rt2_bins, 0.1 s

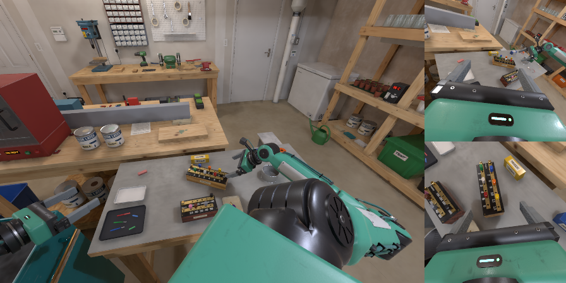R 348 -597 144, 70 10 -71, 24 -96 10, 110. L 570 -93 312, 11 -97 -23, -97 -15 17, 110. Camera 102 -74 727, 45 -66 -60, -82 -57 0

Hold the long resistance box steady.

0 129 129 117 129 140 130 0 128 117 113 131 126 125 0
